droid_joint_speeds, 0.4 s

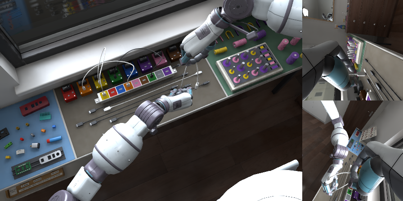R joints 127 59 -113 114 129 -58 -47, 542 -167 429, 0 0 -100, 0 100 0, 0, tips 24 49 134, 28 65 136, 9 56 79. L joints 45 30 -64 112 48 -36 -59, 567 -156 127, 67 -35 -66, 35 93 -14, 7, tips 22 -39 153, 23 -78 155, 8 -55 93. Torso joints 557. Base. Camera 148 151 1299, 34 -14 -93, -39 -92 0

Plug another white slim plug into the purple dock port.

[0.00, 0.00, 0.00, 0.00, 0.00, 0.00, 0.00, 1.00, 0.000, 0.000, 0.000, 0.000, 0.000, 0.000, 0.000, 0.000, 0.000, 0.01, -0.01, 0.00, -0.02, 0.01, 0.00, -0.01, 1.00, 0.001, -0.011, 0.000, 0.001, 0.007, 0.000, 0.000, 0.000, 0.000, 0.000, 0.000, 0.000, 0.000]
